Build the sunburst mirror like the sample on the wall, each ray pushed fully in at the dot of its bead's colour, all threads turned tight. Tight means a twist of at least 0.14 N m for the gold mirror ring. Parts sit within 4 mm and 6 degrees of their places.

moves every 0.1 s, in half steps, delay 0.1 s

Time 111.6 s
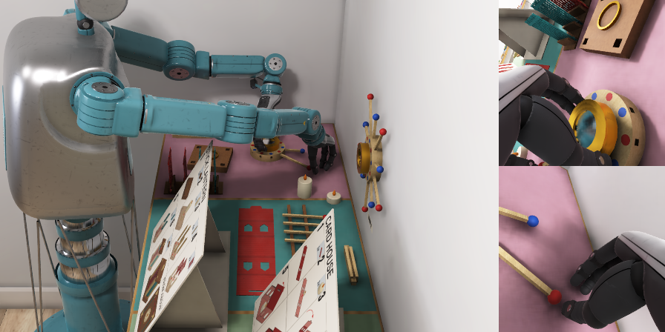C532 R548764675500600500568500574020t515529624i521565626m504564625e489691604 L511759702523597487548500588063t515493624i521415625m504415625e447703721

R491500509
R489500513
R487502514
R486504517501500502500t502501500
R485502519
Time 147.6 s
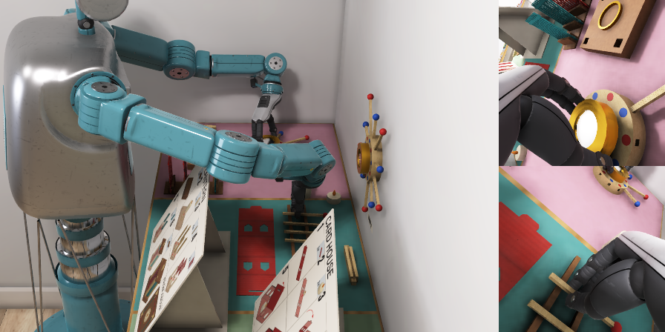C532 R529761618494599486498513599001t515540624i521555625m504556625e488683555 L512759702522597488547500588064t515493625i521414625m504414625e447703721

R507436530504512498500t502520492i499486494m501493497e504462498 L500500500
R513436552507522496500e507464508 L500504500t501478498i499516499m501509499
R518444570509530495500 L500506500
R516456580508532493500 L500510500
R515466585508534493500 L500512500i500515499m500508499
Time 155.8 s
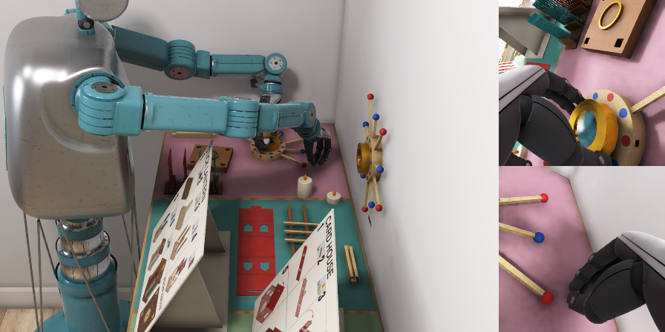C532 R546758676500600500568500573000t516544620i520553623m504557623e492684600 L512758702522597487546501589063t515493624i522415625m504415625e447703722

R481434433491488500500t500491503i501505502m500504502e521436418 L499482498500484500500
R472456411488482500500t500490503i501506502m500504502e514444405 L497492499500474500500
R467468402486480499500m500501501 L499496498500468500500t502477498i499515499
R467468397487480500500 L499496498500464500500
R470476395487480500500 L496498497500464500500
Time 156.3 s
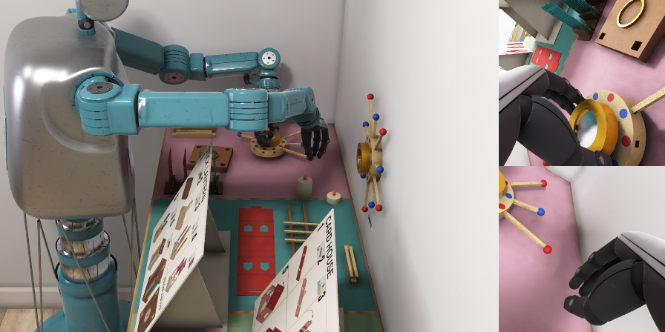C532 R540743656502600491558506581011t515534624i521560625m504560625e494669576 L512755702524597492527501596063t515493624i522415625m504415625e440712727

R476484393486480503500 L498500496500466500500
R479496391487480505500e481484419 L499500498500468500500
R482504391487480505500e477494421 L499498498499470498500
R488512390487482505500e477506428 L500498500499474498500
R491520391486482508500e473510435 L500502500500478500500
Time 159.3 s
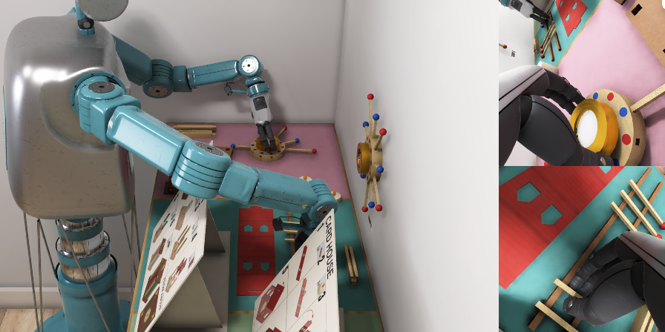C532 R529764556500591459498541591012t516534624i521560625m504560625e474677531 L512759702526597502487501599069t516496625i522411625m504412625e431721729

L501500502500534500500i500498500
L499500503500534500500t499500500
L499500503501534502500
L500500500501534502500
L500500500502536499500
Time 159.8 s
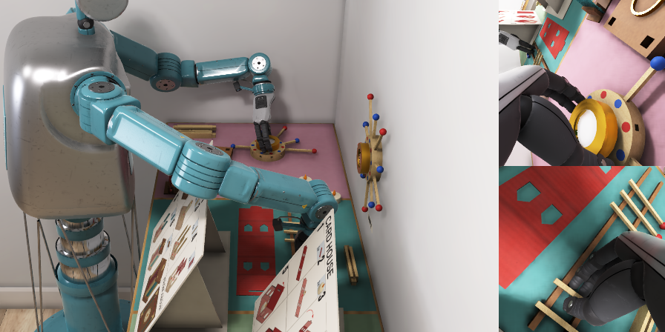C532 R529764556501591459498541591012t516534624i521560625m504560625e474677531 L511759702525597495518501598075t515498625i522408625m504408625e439713727

L501500502502534499500
L501500502502534499500
L501500502500532500500
L501500502500520500500
hold
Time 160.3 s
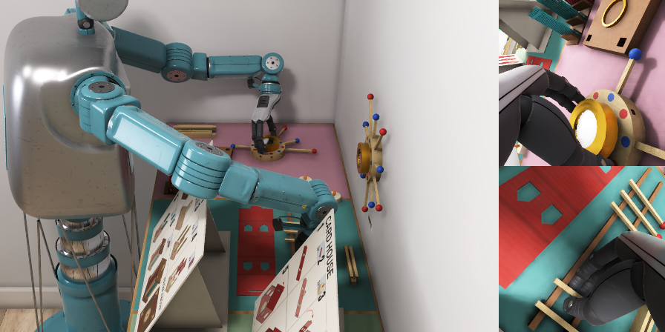C532 R529764556500591459498541591012t516534624i521560625m504560625e474677531 L512759702523597487547501588075t515498625i522408625m504408625e447703722

L500500500
Ri499501501
Rt500501501i500498501m500497500
R500502504t500503501i500495500m500495500
R501504506t500504501i500493500m500495500
R500504504t500506500i500493500m500494500
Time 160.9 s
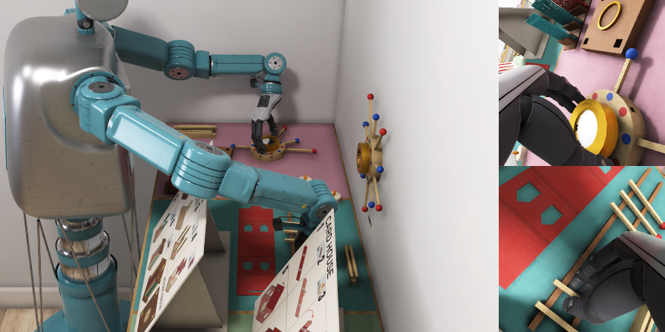C532 R529764556500591459498541591007t516535625i521557626m504557626e474678531 L512758702523597488548500588075t515498625i522408625m504408625e447703722

Rt500501500i500495500m500494500
Rt500507498i500496498m500499499
R500500500t501516494i499492496m500498497
R500488500t502524491i499488494m500496497
R500474500t502523491i499487494m500494497
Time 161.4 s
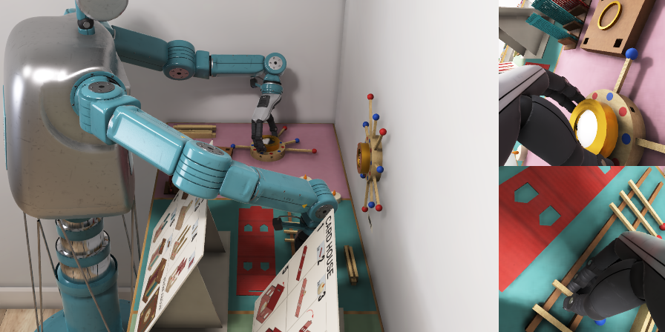C532 R529764557500591459498541591001t515538625i521553626m504555625e474677531 L512759702523597488547500588075t515498625i522408625m504408625e447704722

R500466500t502521492i499485494m500492497
R500466500m501492496
R500478500
Rt503520492i497486493
hold
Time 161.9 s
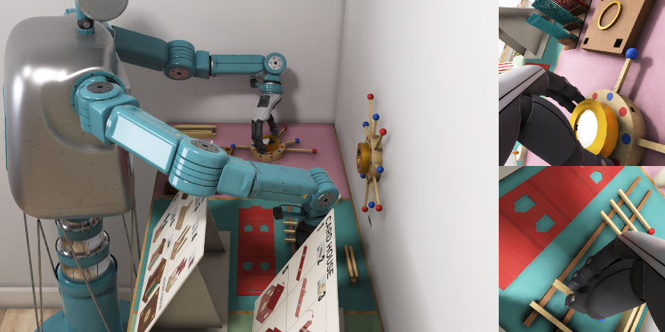C532 R529757557501591459498541591000t515538624i523553626m505555625e473675529 L512758702523597488547500588075t515498625i522408625m504408625e447703722

hold
R502496517503504501500 Lt500496500i500505500m500505500
R503490535506506499500e508492507 L500502500500502500500
R504482557509510500500e510488510 Lt500496500i500505500m500505500
R506478574512514500500e516492516 L502500499t500496500i500501500m500505500
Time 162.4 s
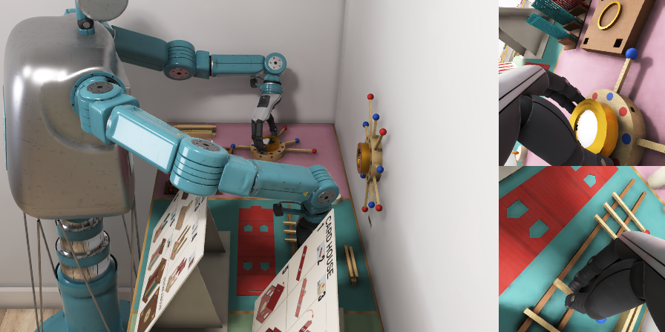C532 R529756562500592462501538592000t515538624i520553625m505554625e474674531 L512759702523597487548500588068t515495625i522412625m504412625e447704722

R508474589516516500500e518494520 Lt500496500m500505500
R507474596518518499500e519494522 Lt499500500i500501500m501500500
R509472600515518499500 Lt500493500i499507500m500502500
R508474603515518499500 Lt500484499i499512500m500505499
R510476602515516499500 Lt501478498i499515499m500507499
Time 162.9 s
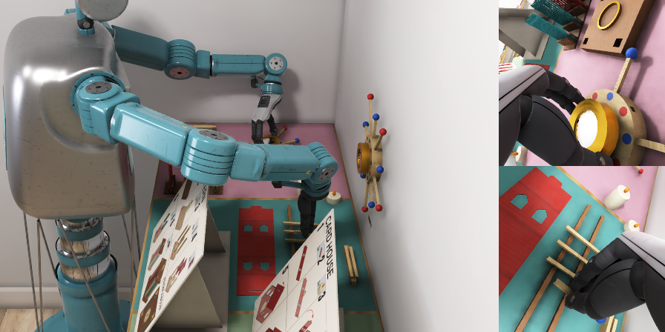C532 R531749587495597475516526595000t515538624i520553625m505554625e479672537 L512759702522597488548500588065t515494625i521414625m504414625e448703721

R510480602513516500500e526490538 L500500500
R508482603511516499500 L500502500t501478498i500516499m500509499
R509484604510516497500 L500506500
R511486603509514495500 L500510500
R511488603507514496500e527488563 L500512500503500501500
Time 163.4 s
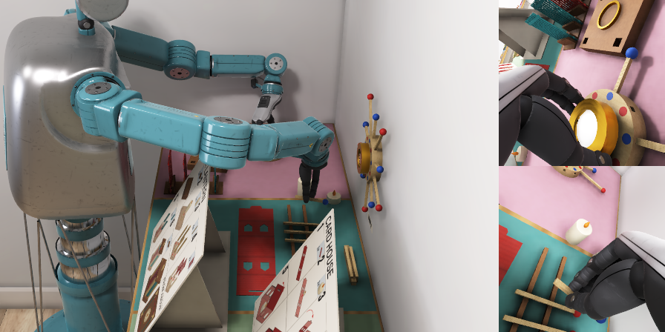C532 R534744615494599486530515594000t515538624i520553625m505554625e487670550 L512759702523597487548500588062t515493624i521414625m503416625e448703721

R512492605507516496500e526486568 L498516501
R510494606507516496500e523490572 L498518501
R505500605509516495500e521498573 L498520501
R502506604509516495500e517494577
R498516604509516495500
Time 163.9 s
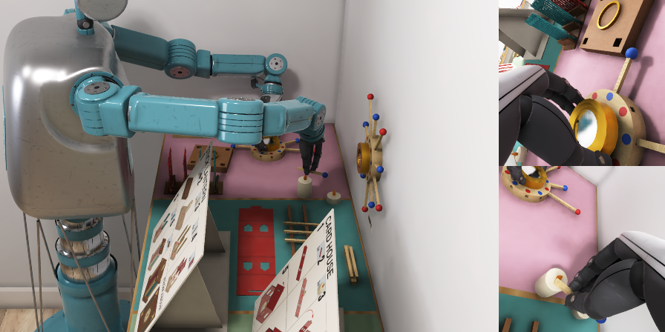C532 R536742643496600493544508589000t515538624i520553625m505554625e494668570 L512759702522597487548500588062t515493624i521415625m503416625e448702721

R492522602510518492500
R484530600510520492500
R483534598510518492500
R485536593511518494500
R484534584511516494500
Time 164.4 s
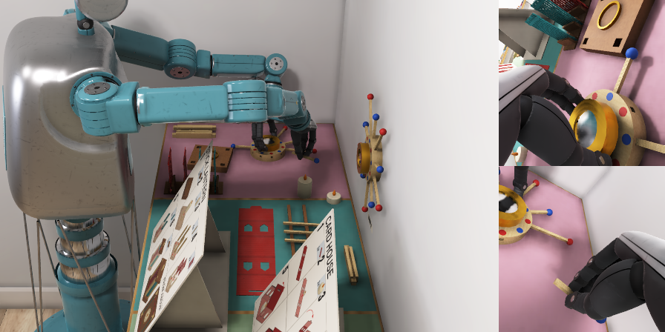C532 R533749670501600501558498581000t515538624i520553625m505554625e494671592 L512759702522597487548501588062t515493624i521415625m503416625e448702721

R486536569509514495500e490550549
R487540555507510496500e489564531
R490542535503508496500e490556524
R491540521
R493532513
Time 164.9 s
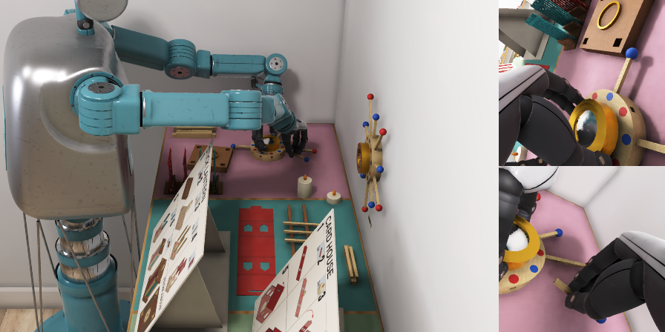C532 R529760686505600506566492575000t515538624i520553625m505554625e492684601 L512759702522597487548501588062t515493624i521415625m503416625e448703721

R495522507
R499512503
hold
hold
hold
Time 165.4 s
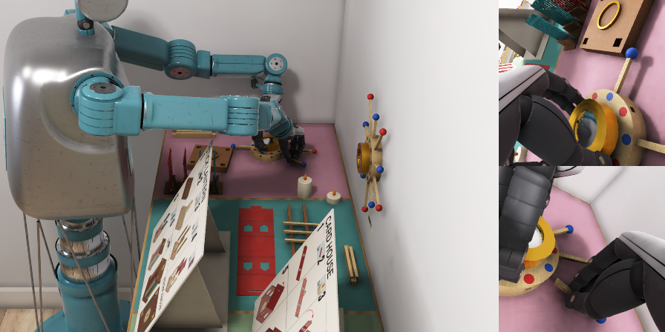C532 R529763687505600506566492575000t515538624i520553625m505554625e491686603 L512759702522597487548501588062t515493624i521415625m503416625e448703721

hold
hold
R503504501
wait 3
R499500503498502501500
R497500504495506503500
R498498505493508504500
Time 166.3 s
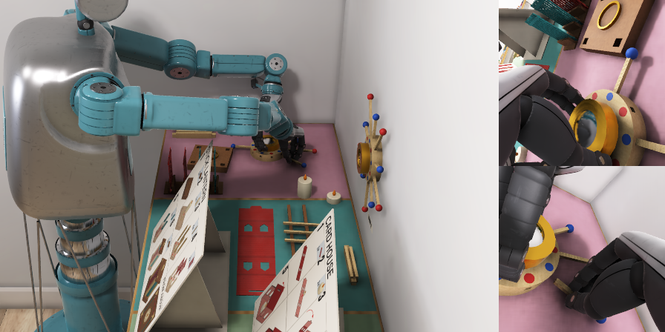C532 R528763687505600505567493574000t515538624i520553625m505554625e491686604 L512759702522597487548501588062t515493624i521415625m503416625e448703721

R498498505493506504500
R497500506
R497502506
R496502505
R496502505
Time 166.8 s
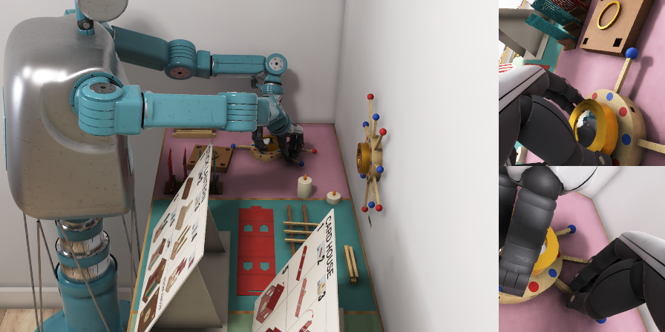C532 R527763688503600501569497572000t515538624i520553625m505554625e490685606 L512759702522597487548501588062t515493624i521415625m503416625e448703721

R497500506
R498502505
R497502504
R496502505
hold
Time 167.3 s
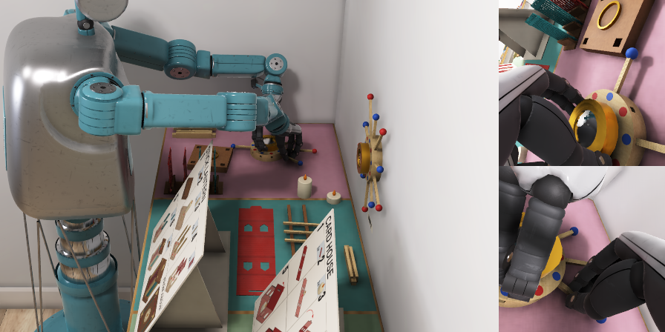C532 R526763689503600501569497572000t515539624i520553625m505554625e490686607 L512759702522597487548501588062t515493624i521415625m503416625e448703721

R496500505501500502500
hold
Rt505520492
Rt504515495i500489496m500494497
R499502503t501505499i500496499m500498499
R501500502t500499500i500501500m500501500
R500500500t500499500m500501500
Rt500499500i500502500m500502500
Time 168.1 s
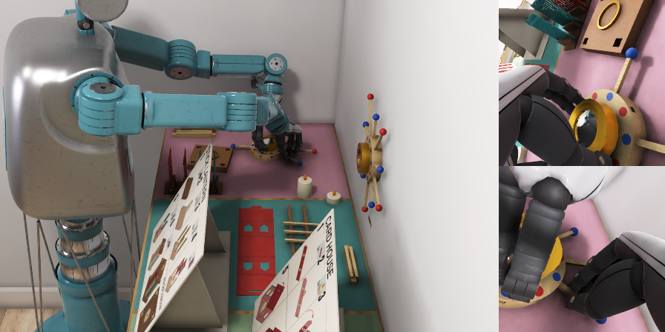C532 R526763689503600502569497572003t515537625i520555626m505556625e490685607 L512759702522597487548501588062t515493624i521415625m503416625e448703721

Rt500498500i500502500m500502500
R504500500t500494500i499506500m500506500
R512490493499498503500t500493500i500508500m500507500
R522482486497496504500
R537482473497496504500
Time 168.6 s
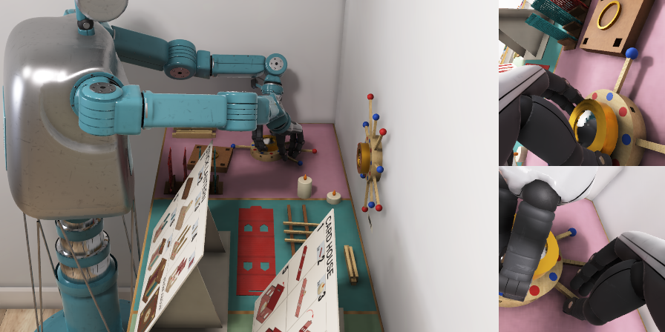C532 R528761688501600501568498573018t514530625i520563626m505563625e491684606 L512759702522597487548501588062t515493624i521415625m503416625e448703721

R547490465t501499500
R552498465499498503500e503498485
R547506470
R539514483
R528524496
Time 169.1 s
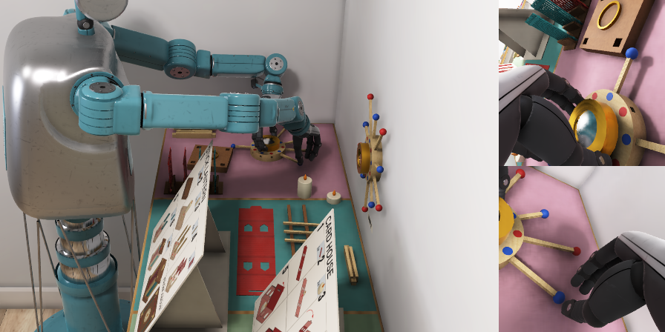C532 R540760679499600500567500574020t515529625i520564626m505564625e491685603 L512759702522597487548500588062t515493624i521415625m503416625e448702721

R517522507
R509518509i501500500
hold
R504504503
hold
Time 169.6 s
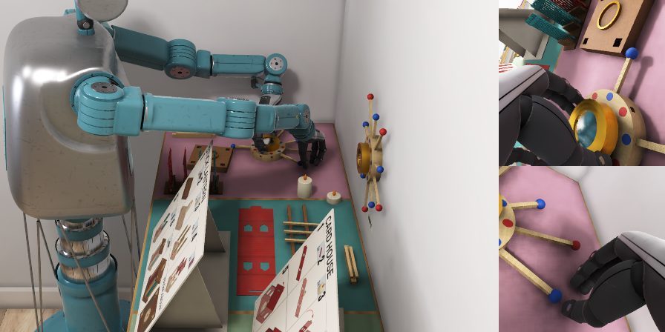C532 R542764681500600500567500574020t515529625i521564626m505564625e489689606 L512759702522597487548501588062t515493624i521415625m503416625e448702721

hold
R497504504500502500500
R495504507
R492502511
R489502513
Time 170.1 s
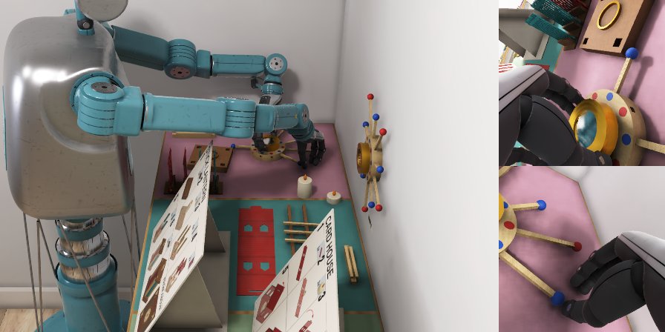C532 R541764682500600500568500574020t515529625i521564626m505564625e489689607 L512759702522597487548501588062t515493624i521415625m503416625e448702721

R487502514
R485502515
R483500519
R481500519t506500500
R479500520t509501500
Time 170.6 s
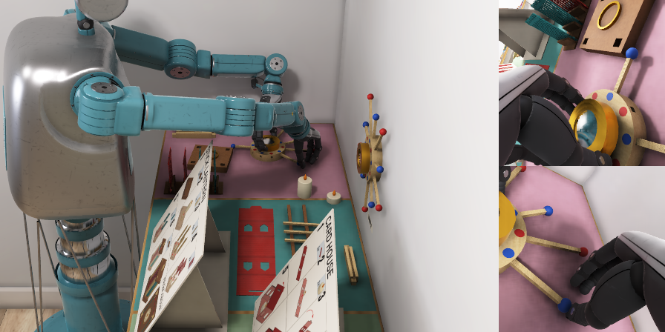C532 R538764684500600500568500573021t509528624i521564626m505564625e489689608 L512759702522597487548501587062t515493624i521415625m503416625e448702721

R480502522t510501500
R480502522t511502500
R481502519t512502500
R485500518t513502500
Rt513502500
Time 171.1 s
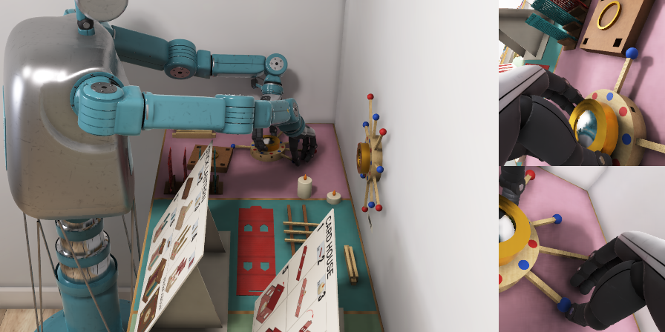C532 R536764687500600500568500573021t510528624i521564626m505564625e488688609 L512759702522597487548501587062t515493624i521415625m503416625e448702721

Rt514502500
Rt515503500
R491500512t511504500i500496499m499497500 L500518500
R504500500t507504500m499499500 L500512500502500499500
R520498487t506510498i499493498m500497499 L500506500
R524482482t505517495i499490497m500495498e507486487 L500500500
R519462481t502520493i499488496m500493497 L500492500501500502500
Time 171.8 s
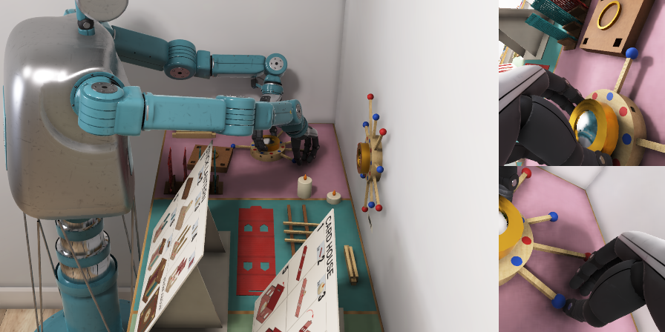C532 R539763684500600500568500574006t516538622i521557624m504560625e489688608 L512759702522597488548500588062t515493624i521415625m503416625e448703721

R508440477499498498500t501514495 L498476501
R496428468499494498500t499490504i501507503m500502502 L499462498500498500500
R484438442500488496500 L499466498500488500500
R474458419500482496500m500504502e520448395 L499478498500476500500
R469472405498478496500i500502500e511456391 L499490498500466500500
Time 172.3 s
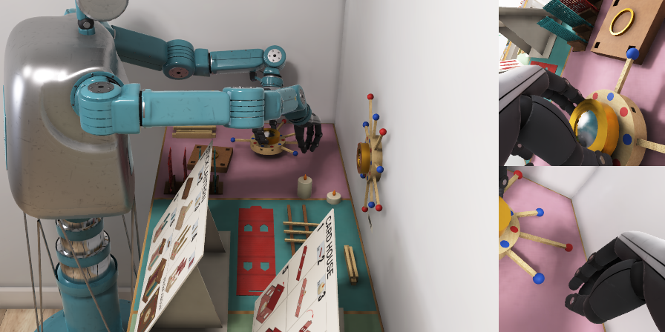C532 R537747672503600500561498579010t515535624i521560626m504560625e495674590 L512752702522597490540500591062t515493624i522415625m504416625e445706725

R468478404496476497500e501468393 L499496498499462498500
R471482402496476500500e493474399 L499498498499462498500
R475488400493474504500 L499500498500464500500
R478496398489472506500 L499500498500466500500
R481502399489470508500 L499500498500468500500e474522514
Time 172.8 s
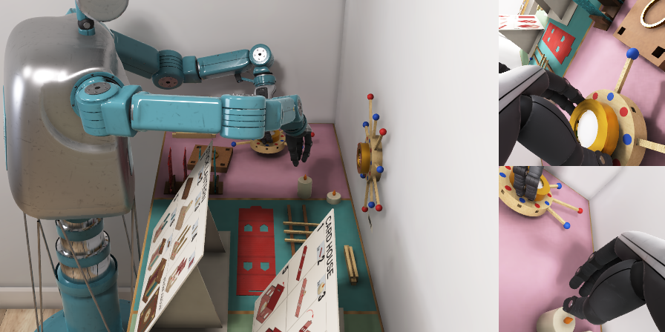C532 R529743646504600496542502591012t515533624i521560625m504560625e492668564 L512752702525597498508500600062t515493624i522415625m504416625e436716729

R487510400490468510500 L499500498498470501500
R494518401490466510500 L499504498498476501500
R501528406492468511500 L499520498500486500500
R506532415493470513500 L500532500
R507532425495472512500 L500532500500498500500
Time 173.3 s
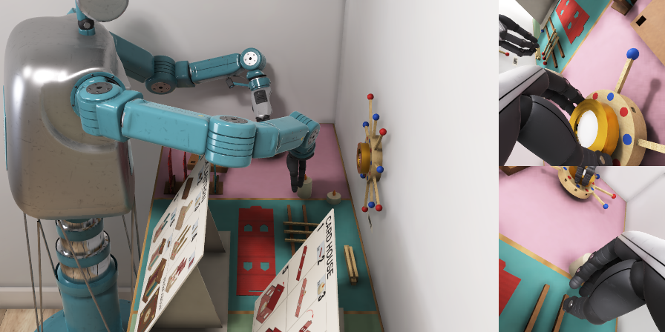C532 R527748620497599489513512598012t515533624i521560625m504560625e487674549 L511755702525597503490500599062t515493624i522415625m504416625e432720730

R508530436496476509500e496520493 L500522500
R508530452497482506500 L500510500
R505532468497488504500
R502530483499494503500
R501526493
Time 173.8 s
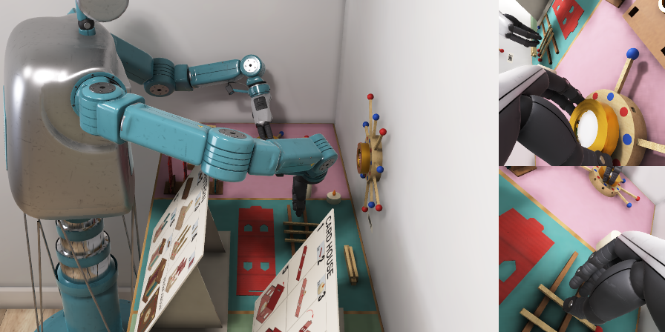C532 R529756609492599486498514599012t515533624i521560625m504560625e486680548 L512759702525597502489500599062t515493624i522415625m504416625e431721730

R502514499
R500506500
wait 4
R498498501
hold
hold
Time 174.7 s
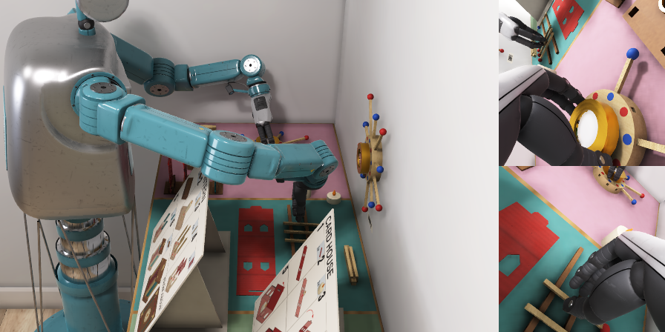C532 R529758609493599486498514599012t515533624i521560625m504560625e486681548 L512759702525597502489500599062t515493624i522415625m504416625e431721730

hold
R500516500500498500500 L500500500t501488500i499508500m500504500
R500530500 Lt501500500i500501500m500501500
R502532499 L501500502t500501500i500499500m500499500
R502524499 Lt500501500i500498500m500498500
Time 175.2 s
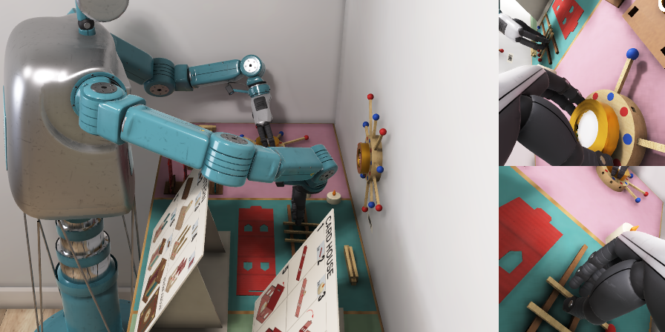C532 R529762609492599486497514599012t515533624i521560625m504560625e486683550 L512759702525597502489500599065t516495624i522414625m503415626e431721730

R500512500 Lt499501500i500498500m500498500
L498500501500502500500t499502500i500498500m500497500
L498500501500514500500t499504500i500496500m500494500
R500500500 L498500501500526500500t500503500
L500500500500532500500t500501500m501497500
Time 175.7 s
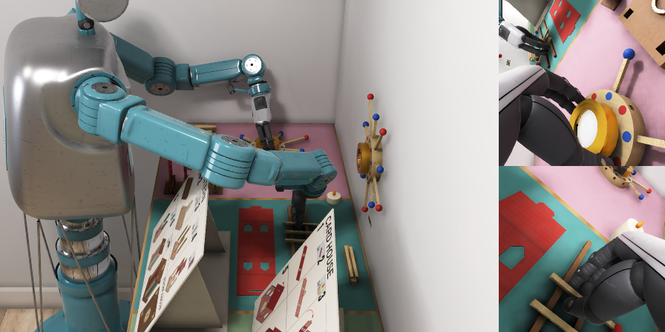C532 R529764609493599486497514599012t515533624i521560625m504560625e486684550 L511758702525597499502500600075t515499625i522409625m503409626e433719730

L500500500500532500500
L501500502501532497500
L501500502501532497500
L500500500500532500500
L501500502501532502500
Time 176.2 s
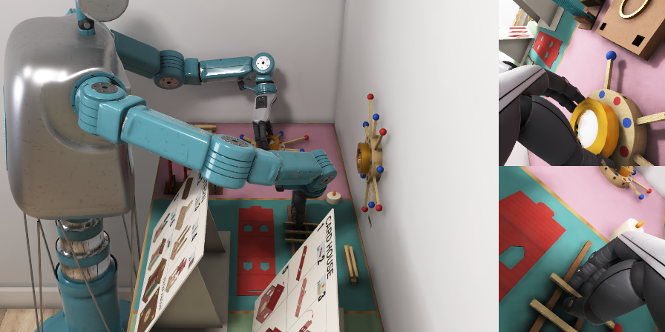C532 R529764609493599486497514599012t515533624i521560625m504560625e486684550 L511759702525597492529500596075t515498624i522408625m504408626e440712727

L501500502500534500500
L501500502502530499500
L500500500502518499500
hold
hold
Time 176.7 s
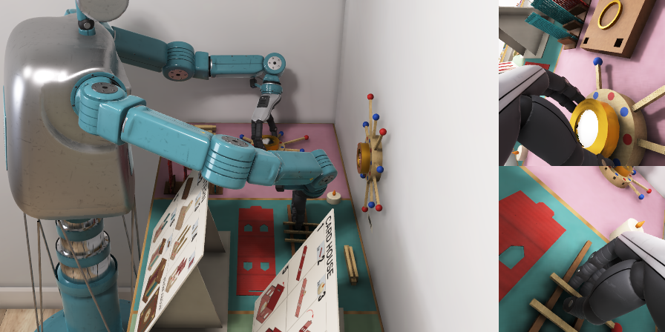C532 R529764609493599486497514599012t515533624i521560625m504560625e486684550 L511759702523597488548500588075t515498624i522408625m504408626e446705723

L500500500500500500500
hold
Rt500504500i500498500m500497500 Lt500498500i499503500m500503500
Rt500506500i500496500m500495500 L501500502t500495500i499505500m500505500
Rt500506500i500495500m500495500 L501502502499500503500
Rt500505500i500495500m500495500 Lt500495500i500505500m500505500
Rt500501500i500498500m500495500 L500500500t500496500i500499500m500505500
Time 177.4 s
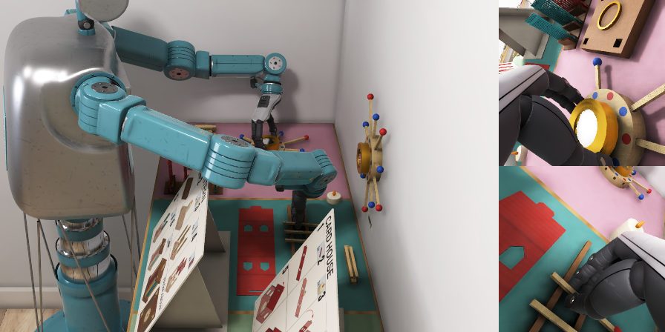C532 R529764609493599486497514599003t515538625i521557626m504556626e486684550 L512759702522597487548501588066t515494624i521413625m504413626e447703722

Rt500506498i500497499m500499499 Lt500501500i500499500m500505500
R500498500t501514495i499493497m501497498 Lt500493500i500505500m500502499
R501484502t502522491i499488495m501495497 Lt500484500i500511500m500504499
R500466504i499487494m501493496 Lt501477498i500515499m500506498
R500446521502506499500t502521491i499487494m500492496e502466495 Lm500507499
